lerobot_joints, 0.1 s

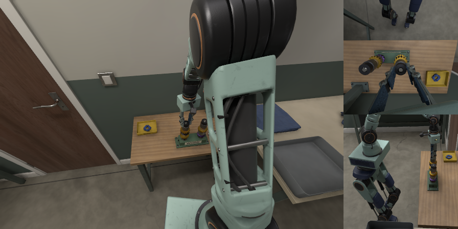R joints -33 24 -24 111 13 47 154, 466 103 208, 1 0 -100, -47 88 -1, 35. Torso joints 412. Base. Camera 0 142 749, 69 6 -72, 9 -100 0
{"j1.pos": -33.4, "j2.pos": 24.3, "j3.pos": -24.1, "j4.pos": 111.3, "j5.pos": 13.0, "j6.pos": 46.5, "j7.pos": 154.0, "grip.pos": 25, "t1.pos": 411.9, "forward.pos": 0.0, "left.pos": 0.0, "turn_left.pos": 0.0}

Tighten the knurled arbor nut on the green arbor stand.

{"j1.pos": -33.6, "j2.pos": 24.1, "j3.pos": -24.1, "j4.pos": 111.2, "j5.pos": 12.8, "j6.pos": 46.8, "j7.pos": 154.4, "grip.pos": 0, "t1.pos": 412.0, "forward.pos": -0.1, "left.pos": -0.1, "turn_left.pos": 0.0}
